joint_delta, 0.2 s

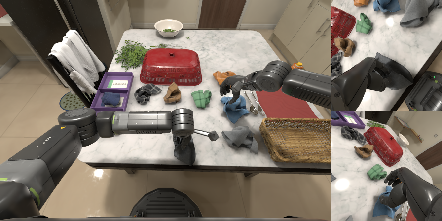R joints 86 62 -98 103 65 -45 32, 513 -273 160, 0 0 -100, 94 34 0, 40, tips 15 20 124, 21 74 125, 4 74 125, -12 75 122, -28 77 109. L joints 60 8 -89 99 45 -86 68, 329 -76 47, -36 14 -92, -86 34 38, 0, tips 17 -42 122, 21 -59 126, 4 -56 125, -13 -52 122, -28 -53 109. Torso joints 321. Base. Head 0 52. Camera 78 -2 644, 60 0 -80, 0 -100 0

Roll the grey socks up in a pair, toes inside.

R500500500500500500500501t500500500i500500500m500500500r500500500l500499500 L502485517460571478461499t502475487i499519492m500508496r500500500l500500500 B500500500 E499499
